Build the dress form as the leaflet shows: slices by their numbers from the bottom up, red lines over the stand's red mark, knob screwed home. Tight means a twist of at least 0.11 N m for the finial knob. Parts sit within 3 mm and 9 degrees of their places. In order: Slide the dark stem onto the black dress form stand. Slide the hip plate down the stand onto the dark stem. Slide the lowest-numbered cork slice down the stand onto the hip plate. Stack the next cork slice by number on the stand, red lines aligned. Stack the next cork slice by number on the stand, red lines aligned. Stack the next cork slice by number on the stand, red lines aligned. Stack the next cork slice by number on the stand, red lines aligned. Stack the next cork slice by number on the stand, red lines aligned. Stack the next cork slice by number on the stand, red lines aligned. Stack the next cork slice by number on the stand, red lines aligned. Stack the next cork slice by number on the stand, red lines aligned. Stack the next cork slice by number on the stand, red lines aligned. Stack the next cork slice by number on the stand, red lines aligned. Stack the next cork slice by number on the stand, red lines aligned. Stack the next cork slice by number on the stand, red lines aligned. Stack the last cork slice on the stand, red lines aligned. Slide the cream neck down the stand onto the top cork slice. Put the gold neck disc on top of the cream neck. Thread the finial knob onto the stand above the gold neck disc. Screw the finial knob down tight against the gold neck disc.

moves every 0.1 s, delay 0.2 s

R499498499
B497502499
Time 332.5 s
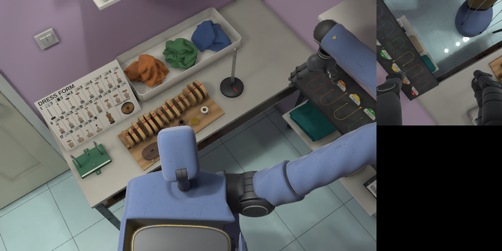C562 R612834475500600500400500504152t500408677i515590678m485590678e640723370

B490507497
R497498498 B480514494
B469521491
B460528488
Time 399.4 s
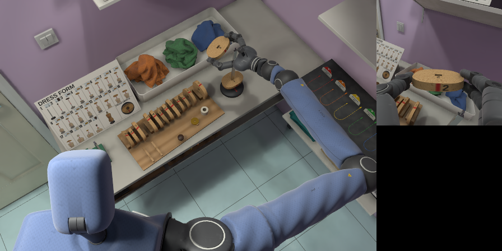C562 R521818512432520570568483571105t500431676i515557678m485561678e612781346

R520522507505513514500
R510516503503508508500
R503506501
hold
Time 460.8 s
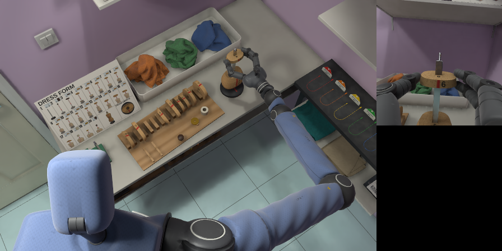C562 R535848518445498584584499555075t500447677i515542678m485546678e602804344

R498541499e479523509
R499533499e482519508
R499524499e485514506
R499514499e490509505
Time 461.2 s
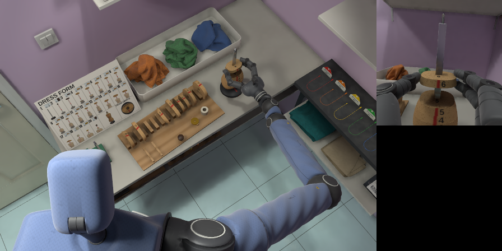C562 R535867518445497584584499555075t500447677i515542678m485546678e594813347

R499507499i500497499m500494500
R499501499
hold
hold
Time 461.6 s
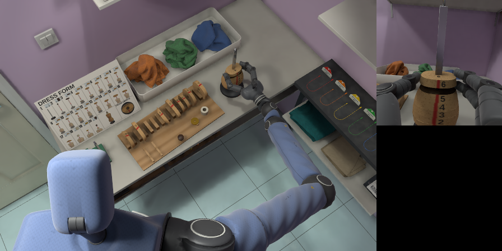C562 R535873518446497584584499554075t500447677i515542678m485546678e591817348

R499499498t500505500m500495500
R500499497t500502500i500499500m500498500
R500500496t500499500i500501500m500501500
R501500495t500498500i500502500m500502500
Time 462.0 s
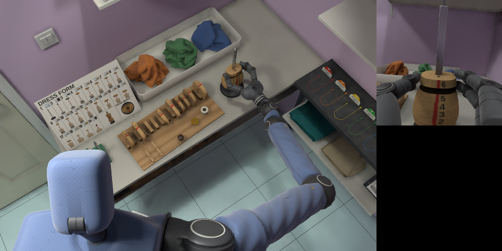C562 R535873518446498584584499554075t500447677i515543678m485547678e591817348

R501499495t500496500i500504500m500503500
R501497496t500495500i500505500m500503500
R504495492t500489500i500517500m500514500
R507493486t500487500i500520500m500517500
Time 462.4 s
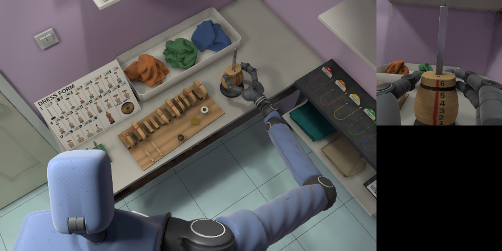C562 R536873516446498584584499554081t500444677i515545678m485550678e591817347

R509488476500497496500t500492500m500513500
R505483468499494492500
R498477464498488484500e537452487
R486476464497483476500e537443494
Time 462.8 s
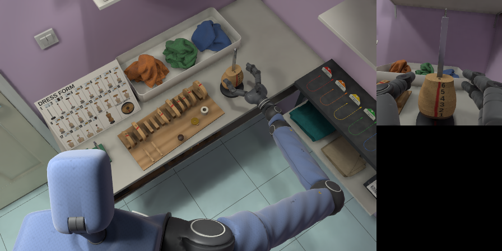C562 R539870507443501582582495557111t500432677i515565678m485566679e600811339

R475479471496480471500e527450502
R464486476495478469500e515463509
R455489484494476468500e502474523
R449493489494476467500e492483537
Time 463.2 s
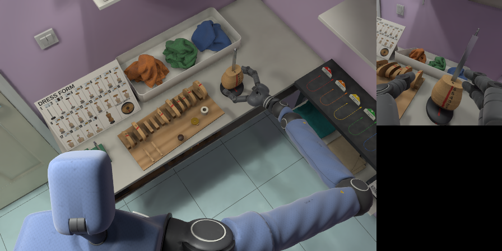C562 R532864496431523569563473572111t500432677i515566678m485566679e611794337

R444498493494475467500e480492551
R441503498494476466500e468499563
R440505502494476467500e457499572
R441508505494478468500e451490578
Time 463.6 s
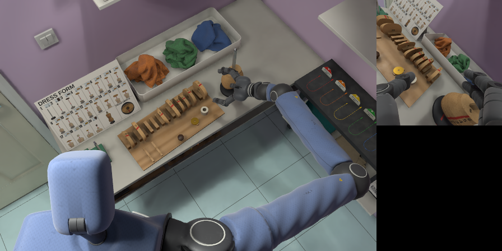C562 R512863490432558544521457588111t500432677i515566678m485566679e609788348

R444510507494479470500e447479580
R449514508495481471500e442476578
R454516509496483473500e438477572
R458518508496484475500e435477565
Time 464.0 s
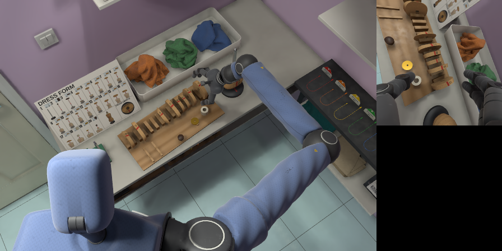C562 R490869491452585523476462590111t500432677i515566678m485566679e590785376

R464520507497486477500e436477557
R471520506498488481500
R483515503499493488500
R492509500499497494500
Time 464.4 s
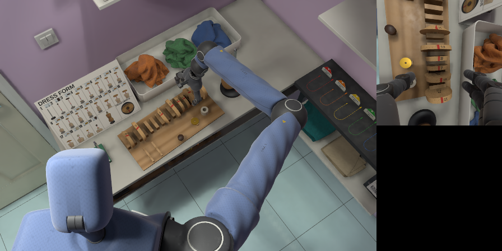C562 R475879494478597512448477582111t500432677i515566678m485566679e566776401

hold
hold
hold
R497499500
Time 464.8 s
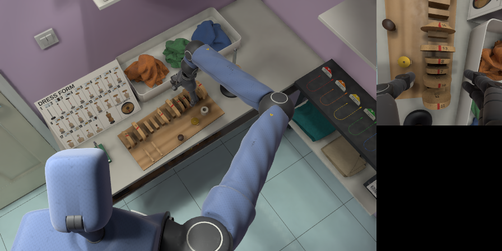C562 R472882494485598511443482580111t500432677i515566678m485566679e556775407

hold
hold
R498504500498499498500t500506500i500495500m500497499
R497510502495499495500t500513500i500488500m500490499
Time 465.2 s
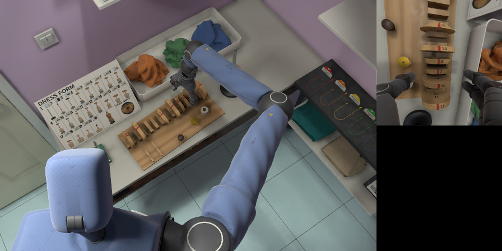C562 R472882495485598511443483580111t500432677i515566678m485566679e555775407

R495517503492499493500i500488500m500489500
R494522503490499493500i500488500m500488500
R495529501492499494500t500503500i500488500m500488500
R497532500t500503500i500488500m500488500
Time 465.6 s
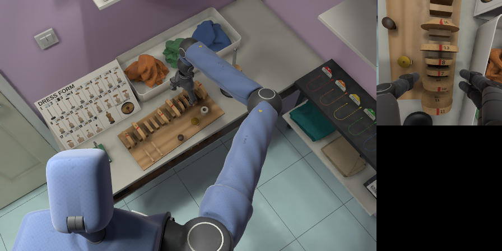C562 R471890496492600500440495580087t500444677i515554678m485555678e541775413

R500527499t500505500i500489500m500488500
R500518498t500510500i500495500m500495500
R500508498t500511500i500496500m500501500
R500503498500500499500t500501500i500498500m500498500
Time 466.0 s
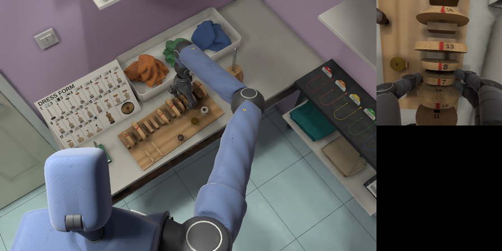C562 R470900496495600497440500580072t500448677i515543678m485544678e534780414

R499501500t500502499i500496499m500492499
Rt500504499i500494499m500490499
hold
Rt500507500i500497500m500493500
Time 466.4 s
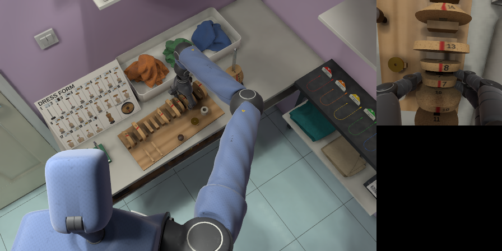C562 R470901496496600497440500580072t500449677i515541678m485545678e532781415

hold
hold
R499499499500500500500
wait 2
R499499499
Rt500504500i500498500m500496500
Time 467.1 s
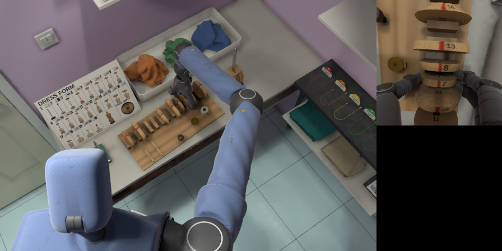C562 R470901496496600497439500580072t500448677i515541678m485545678e532781415

Rt500501500i500499500m500499500
Rt500499500i500501500m500501500
Rt500497500i500503500m500503500
Rt500496500i500504500m500504500
Rt500494500i500510500m500508500
Rt500497500i500514500m500507500
Rt500501500i500514500
Rt500502500i500506500
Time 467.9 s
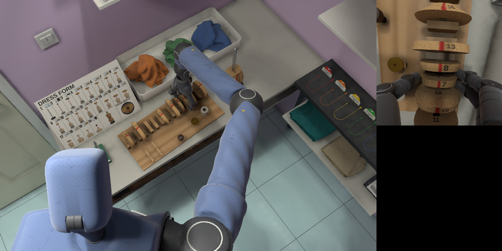C562 R470902496496600497439500580084t500443677i515547678m485551678e532781415

Ri500501500
Ri500498500
Ri500498500
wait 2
Rt500506500i500493500m500493500
Rt500512500i500488500m500488500
Rt500512500i500488500m500488500
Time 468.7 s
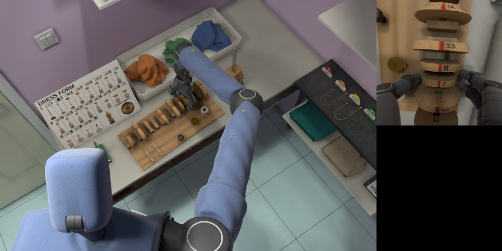C562 R470902496496600497440500580085t500446677i515553678m485553678e532781415

Rt500500499i500500501m500501500
Rt500502500i500501500m500499500
Rt500505499i500499499m500496499
hold
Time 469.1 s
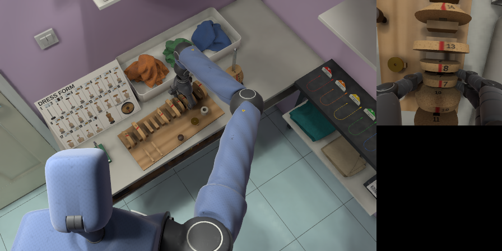C562 R470902496496600497440500580075t500451677i515547678m485548678e532781415

Rt500507499i500495499m500493499
Ri500495500
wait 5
R500496499
R500492499
R500481499500501500500
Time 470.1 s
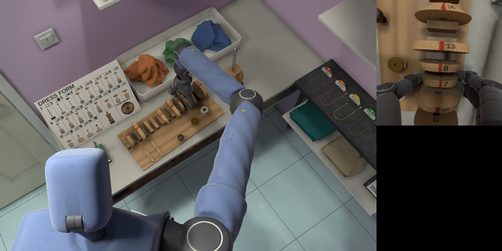C562 R470902496496600497439500580073t500451676i515546678m485548678e532781415

R500468499e507479504
R501453500501502502500e516470504
R503444500501504505500e524474499
R510439502502509512500
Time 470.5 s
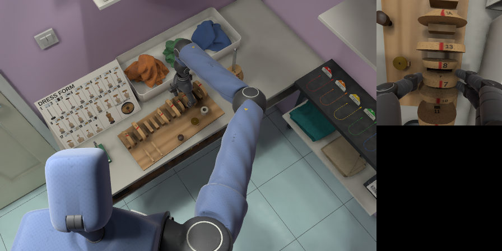C562 R471895496495600497440500580073t500452676i515546678m485548678e535776415

R515438504503514519500
R522442506504519524500
R523447507504521527500
R525448508505522530500
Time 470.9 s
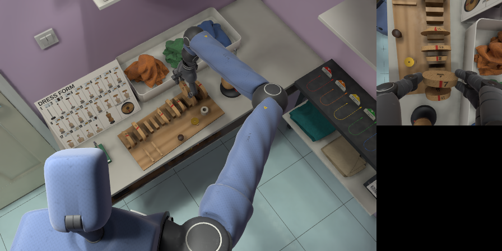C562 R475867498477597504454486588072t500452676i515545678m485548678e561769406

R525445508506523532500e560525442
R529445509507524533500e555529438
R534446510507525533500
R540452512507525533500
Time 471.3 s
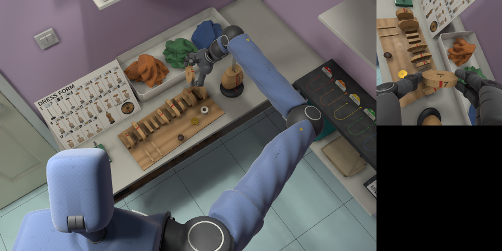C562 R485845502444580522494469595072t500452676i515545678m485548678e586777384

R545457513507525533500
R547466514507524532500
R549474513508523530500
R549483512508521528500e504543451
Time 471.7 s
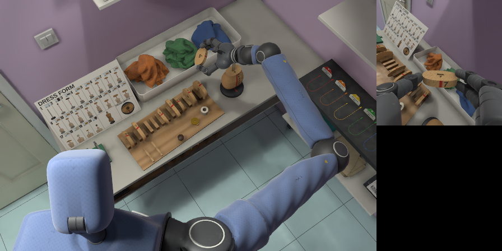C562 R501825509428548550540470587072t500452676i515545678m485548678e599792360

R549496509507520526500e497544456
R548507507506520525500e490546461
R540518504506518522500
R531523502505514518500
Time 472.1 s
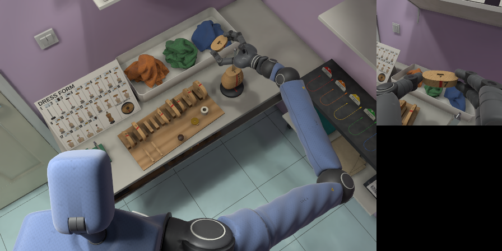C562 R522819515433518572571486569072t500452676i515545678m485548678e600808342

R519521501504510511500
R510514500502506506500
R502506499
R500502499
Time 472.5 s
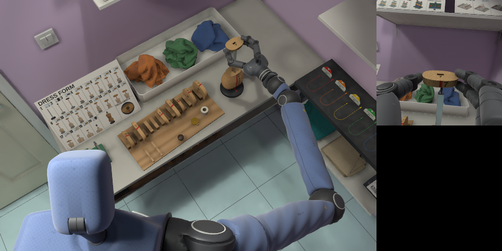C562 R534826517444502583583499556072t500452676i515545678m485548678e596819335

hold
hold
hold
hold
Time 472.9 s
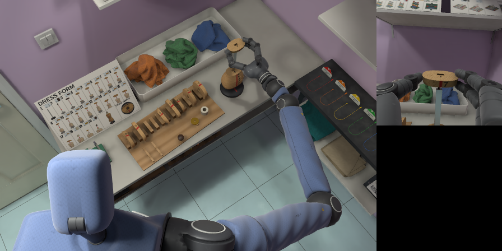C562 R535828517446500584584501554072t500452676i515545678m485548678e594821334

hold
R498498499
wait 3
R498500499501501499500
R498501498501502499500
R498503498500502499500
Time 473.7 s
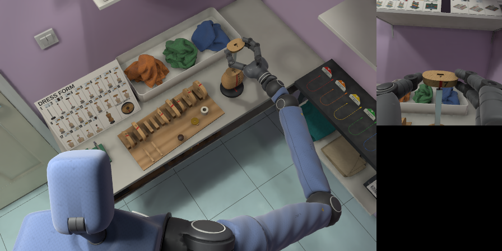C562 R534828517446500584584500554072t500452676i515545678m485548678e594821334

R498503499500501499500
R498503499
R498503499
R499504499
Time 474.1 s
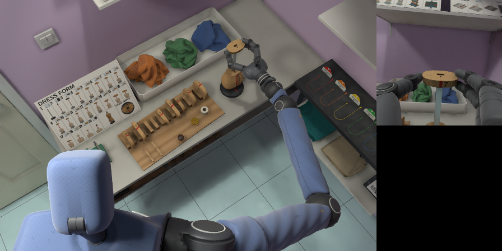C562 R534830517448501585585499552072t500452676i515545678m485548678e594822333

R498504499
R499504499
R499503499
R499504499
